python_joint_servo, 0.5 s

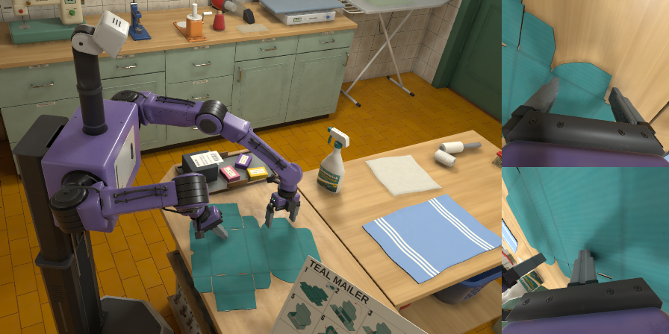R joints 101 -11 46 103 -116 -67 55, 430 82 866, 61 14 -78, -76 -17 -62, 0. L joints 102 -9 -6 50 33 -63 -43, 629 173 880, -3 -8 -100, 85 53 -7, 94. Torso joints 823. Base. Camera 495 -1104 2111, 0 79 -62, 99 7 9
right.servo_j([1.771, -0.189, 0.797, 1.798, -2.029, -1.172, 0.966])
right.gripper.move(0.000)
left.servo_j([1.777, -0.158, -0.102, 0.875, 0.571, -1.106, -0.744])
left.gripper.move(0.094)
torso.move(0.823)
base.move(0.000, 0.000, 0.000)

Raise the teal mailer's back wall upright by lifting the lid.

right.servo_j([1.754, -0.192, 0.787, 1.773, -2.033, -1.153, 0.951])
left.servo_j([1.754, -0.153, -0.105, 0.834, 0.572, -1.125, -0.733])
